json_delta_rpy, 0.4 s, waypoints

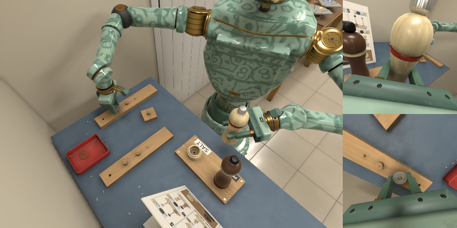R 472 -480 896, -1 1 -100, 95 31 0, 37. L 479 11 1016, 47 -86 -21, -88 -48 -1, 41. Base. Camera 863 -25 1605, -52 -24 -82, -38 92 -2

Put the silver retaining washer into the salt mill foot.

{"right": {"position": {"x": 0.3, "y": 2.8, "z": 6.6}, "grip": 0.24}, "left": {"position": {"x": -0.1, "y": 0.2, "z": 0.5}, "grip": 0.28}, "base": {"forward": 0.1, "left": -0.5, "turn_left": 0.1}}
